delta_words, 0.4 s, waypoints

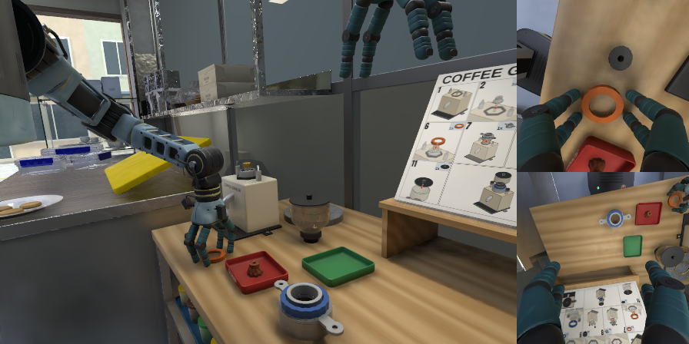R 175 -65 400, 0 100 0, -36 0 93, 112, tips 19 -66 131, 19 66 131, -19 66 131, -19 -66 131. L -127 310 653, 0 100 0, 61 0 80, 60, tips 18 38 131, 19 -38 131, -19 -38 131, -19 38 131. Base. Camera 324, -1 18 98, 100 6 0

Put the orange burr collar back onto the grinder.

R right 0 L right 0 tipaway 0 close 30t500486500i500514500m500514500r500486500 B500500500
